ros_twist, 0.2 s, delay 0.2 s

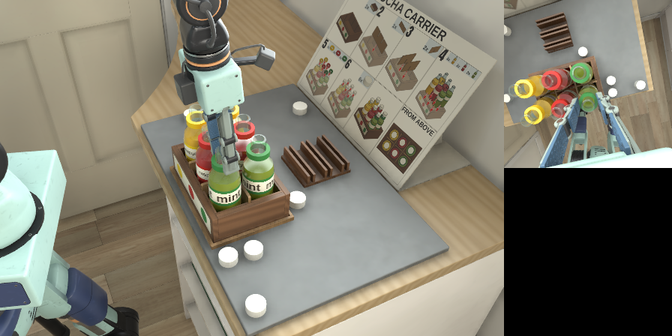R 388 81 182, 9 3 -100, 32 -95 0, 39. Base. Camera 355 -557 738, 9 73 -68, 99 -12 0

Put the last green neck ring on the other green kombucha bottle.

twist: {linear: {x: 0.000, y: 0.000, z: 0.000}, angular: {x: 0.00, y: 0.00, z: 0.00}}
gripper: {position: 0.054}
cmd_vel: {linear: {x: 0.000, y: 0.000}, angular: {z: 0.00}}
